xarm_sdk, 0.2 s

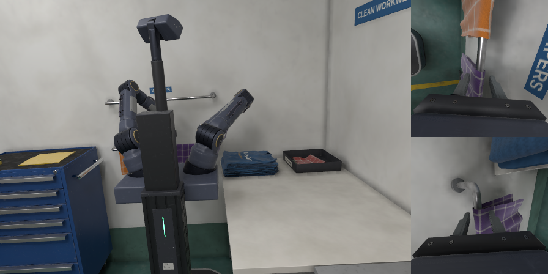R 565 -151 963, 82 2 -58, -58 -2 -82, 44. L 564 84 968, 39 1 -92, 92 3 39, 45. Base. Camera -1236 -261 1420, 97 6 -22, 5 -100 -7
right.set_servo_cartesian([565.3, -150.7, 963.3, -125.1, -0.1, -88.5])
right.set_gripper_position(340)
left.set_servo_cartesian([563.7, 83.9, 967.5, 157.3, -0.1, 91.7])
left.set_gripper_position(348)
base.move(0.0, 0.0, 0.0)

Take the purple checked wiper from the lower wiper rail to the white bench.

right.set_servo_cartesian([567.8, -151.2, 961.9, -125.1, 0.0, -88.5])
left.set_servo_cartesian([564.9, 83.5, 965.8, 157.5, 0.0, 91.7])
base.move(-0.1, 0.1, 0.0)
